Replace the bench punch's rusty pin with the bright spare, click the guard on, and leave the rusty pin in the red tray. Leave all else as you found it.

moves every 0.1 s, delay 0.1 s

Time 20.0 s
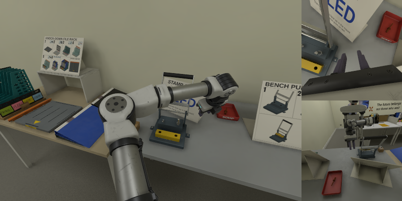C531 R565599383505587548593478530033e479556324

R452498483489483497500e469503486
R450499488489483497500
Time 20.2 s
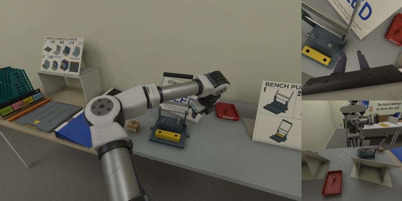C531 R552598378501591541586479546033e468556319

R449501492490483497500
R448502496490483497500
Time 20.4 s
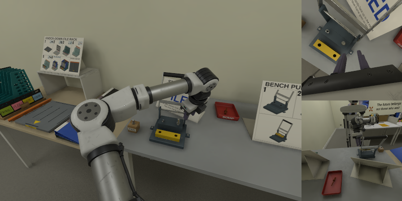C531 R541598376498594534579480558033e462557315

R448502500490483497500
R447503506490483497500
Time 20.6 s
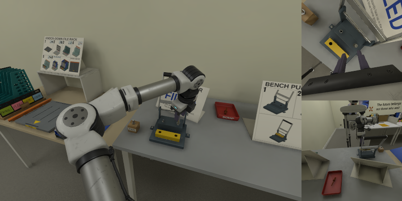C531 R532599376497596528573483567033e459557314

R447504509491484497500
R447505512491484497500
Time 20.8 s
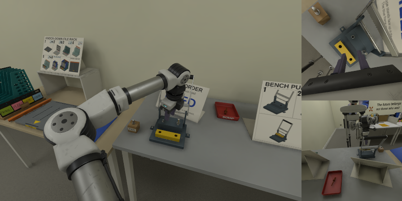C531 R518599378497598519561487578033e452559309

R447506514491485497500
R447507515492485497500
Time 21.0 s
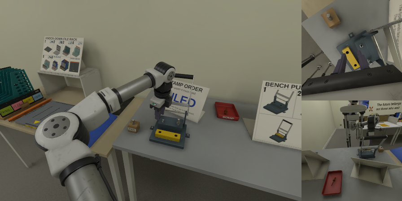C531 R506601381497599512551491586033e449561307

R448508514492486497500
R450511514493487498500
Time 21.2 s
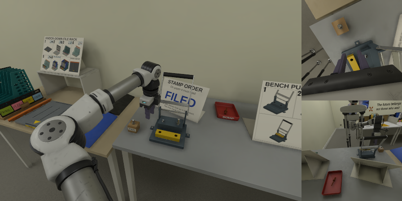C531 R495602384499600506541495591033e447563306

R454514513494489499500
R465513510497494500500
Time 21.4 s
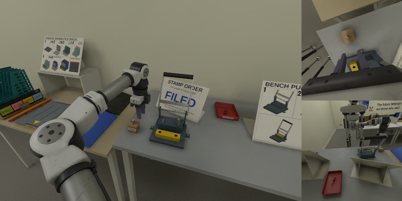C531 R484605387500600501533499594033e447565306

R479511507499498500500
R491506503500499500500
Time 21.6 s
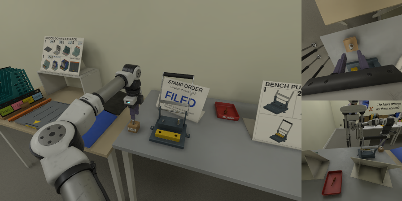C531 R479607389500600500531500595033e446566306

R497502501
hold
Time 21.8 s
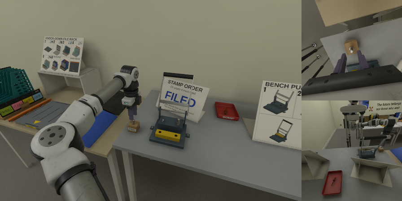C531 R478608389500600500531500595033e446566306

hold
R501500500
hold
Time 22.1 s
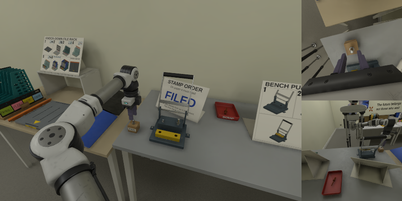C531 R478608389500600500531500595033e446566306

hold
hold
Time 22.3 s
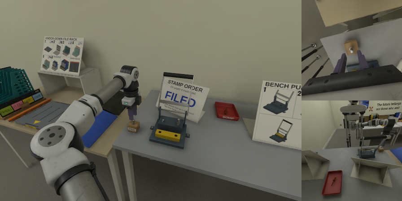C531 R478608389500600500531500595033e446566306

R500505500500500500497
R500510500500500500494
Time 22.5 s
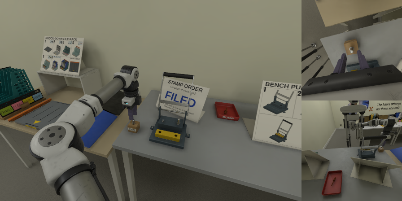C531 R478609389500600500531500595033e446567306

R500515500
R500517500500500500493
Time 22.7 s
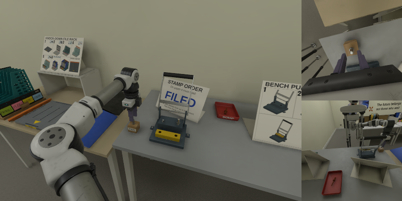C531 R478611389500600500531500595033e446567306

R500516500
R500512500
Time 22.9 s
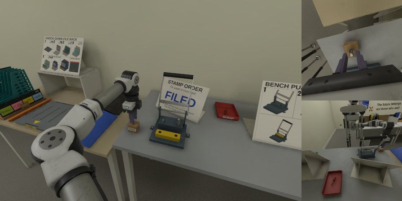C531 R478616389500600500531500595026e445570306

hold
hold
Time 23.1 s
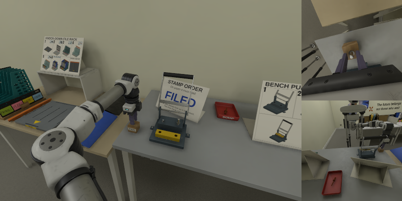C531 R478617389500600500531500595026e445571306

R500500500500500500474
hold
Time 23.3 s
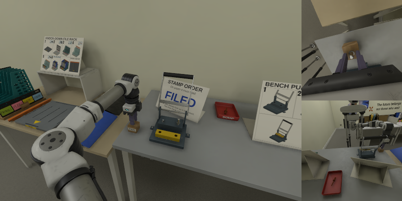C531 R478617389500600500531500595012e445571306

hold
hold
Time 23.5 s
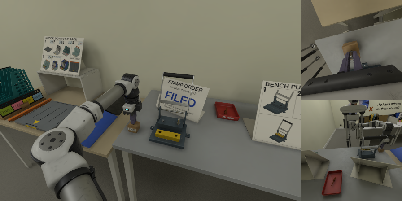C531 R478617389500600500531500595010e445571306

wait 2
R500492500
R500483500
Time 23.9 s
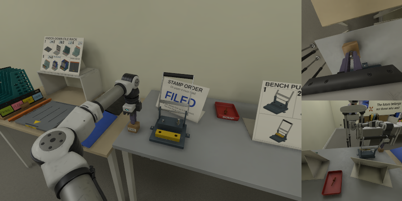C531 R478616389500600500531500595010e445570306

R500472500
R501465500
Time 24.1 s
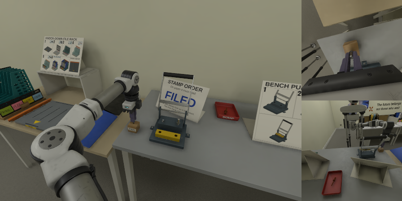C531 R478610389500600500531500595010e446567306

R507461500
R516463501
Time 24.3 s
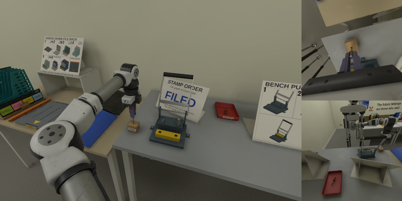C531 R479604389500600500531500595010e446565306

R531476501
R545491501
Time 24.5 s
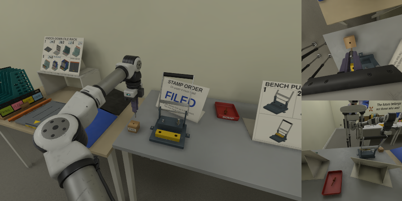C531 R484596389500600500531500595010e449561307

R552499501
R553501501
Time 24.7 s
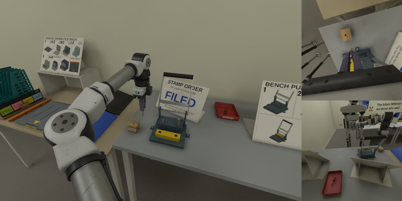C531 R497595389500600500531500595010e456559312

R551501501
R547503501
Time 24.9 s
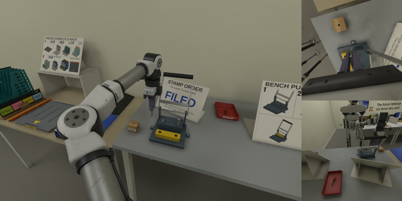C531 R509596389500600500531500595010e461559316

R532507500
R516510500
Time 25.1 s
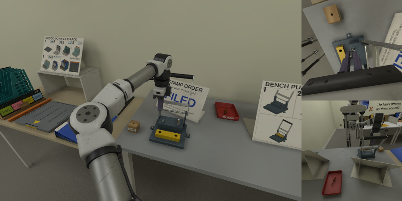C531 R516597389500600500531500595010e464559318

R506507500
R502503500
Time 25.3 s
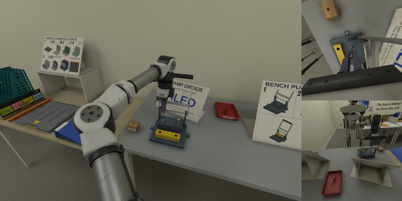C531 R518599389500600500531500595010e465560319

hold
hold
hold
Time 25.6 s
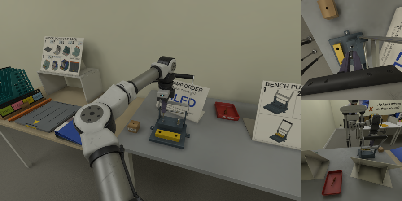C531 R518599389500600500531500595010e465560319

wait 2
R501505500
R501509501
